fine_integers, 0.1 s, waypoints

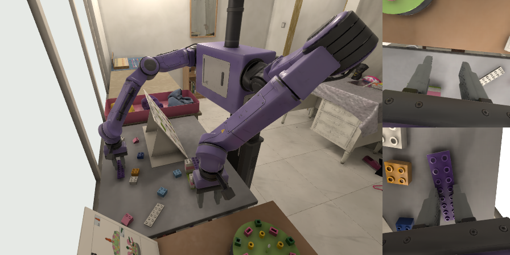R 594 -83 31, 0 -1 -100, 99 -16 0, 25. L 380 361 153, 0 0 -100, 97 -26 0, 47. Base. Camera 615 673 667, -41 -75 -53, -88 48 0
59385,-8310,3117,23870,20334,-22,2452,38018,36076,15263,24880,19145,6,4671,0,0,0

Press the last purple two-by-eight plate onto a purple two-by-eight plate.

59103,-8030,6083,22693,21661,-41,0,37954,36052,15295,24823,19322,12,4672,1,0,1
